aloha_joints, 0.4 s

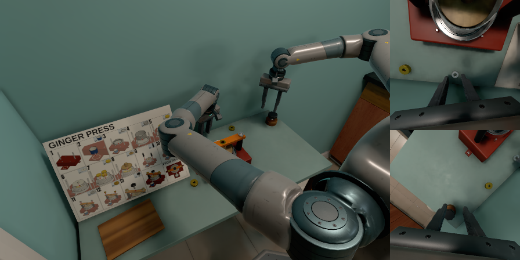R joints 96 49 -104 104 -89 79 -61, 603 -296 144, 0 0 -100, 91 42 0, 50. L joints 80 10 -94 69 -105 77 -113, 729 17 47, 15 2 -99, -11 99 0, 39. Torso joints 869. Base. Camera 52 491 841, 62 -39 -68, -56 -83 -4
[1.395, 0.180, -1.648, 1.206, -1.840, 1.349, -1.964, 0.30, 1.674, 0.859, -1.816, 1.807, -1.549, 1.386, -1.067, 0.39, 0.869, 0.000, 0.000, 0.000]

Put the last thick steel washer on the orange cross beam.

[1.389, 0.179, -1.650, 1.204, -1.846, 1.342, -1.963, 0.30, 1.674, 0.859, -1.816, 1.807, -1.549, 1.386, -1.067, 0.39, 0.869, 0.000, 0.000, 0.000]
